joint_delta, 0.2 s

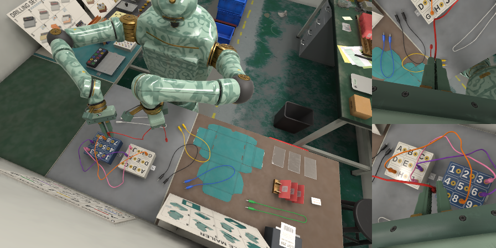R joints 111 42 -99 106 -119 64 -162, 587 -110 164, 45 36 -82, 58 -81 -3, 10. L joints 126 23 -92 84 -111 125 -31, 515 98 293, 0 0 -100, -77 -64 0, 2. Torso joints 257. Base. Camera 761 273 875, -44 -11 -89, -36 93 6

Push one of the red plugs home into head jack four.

R488492490446475488508490 L444527497542482446538499 B500500500
